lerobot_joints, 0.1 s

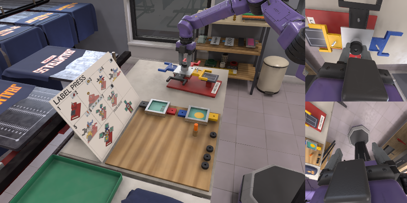R joints 128 20 89 102 89 115 -135, 358 11 389, 0 0 -100, 0 -100 0, 94. L joints 111 -10 -48 73 76 -75 102, 575 420 128, 0 0 -100, 80 61 0, 36. Torso joints 769. Base. Camera -416 963 693, 76 -27 -59, -35 -93 -4
{"right_j1.pos": 127.9, "right_j2.pos": 19.7, "right_j3.pos": 88.6, "right_j4.pos": 101.6, "right_j5.pos": 89.2, "right_j6.pos": 115.1, "right_j7.pos": -135.4, "right_grip.pos": 100, "left_j1.pos": 111.5, "left_j2.pos": -10.4, "left_j3.pos": -47.9, "left_j4.pos": 73.4, "left_j5.pos": 76.3, "left_j6.pos": -74.8, "left_j7.pos": 101.7, "left_grip.pos": 38, "t1.pos": 768.5, "forward.pos": 0.0, "left.pos": 0.0, "turn_left.pos": 0.0}

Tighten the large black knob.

{"right_j1.pos": 128.1, "right_j2.pos": 19.7, "right_j3.pos": 88.7, "right_j4.pos": 101.5, "right_j5.pos": 89.3, "right_j6.pos": 115.2, "right_j7.pos": -135.4, "right_grip.pos": 100, "left_j1.pos": 112.7, "left_j2.pos": -9.7, "left_j3.pos": -46.1, "left_j4.pos": 73.8, "left_j5.pos": 73.8, "left_j6.pos": -73.6, "left_j7.pos": 66.5, "left_grip.pos": 0, "t1.pos": 767.6, "forward.pos": -0.2, "left.pos": 0.0, "turn_left.pos": 0.0}
